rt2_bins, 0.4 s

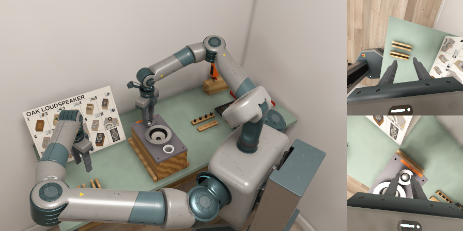R 594 -83 967, 0 0 -100, 17 -98 0, 39. L 599 305 988, 0 0 -100, 100 5 0, 56. Base. Camera -170 681 1990, 46 -58 -68, -77 -64 2

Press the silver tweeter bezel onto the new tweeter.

0 127 128 121 128 128 128 178 128 128 128 128 128 128 143 128 128 128
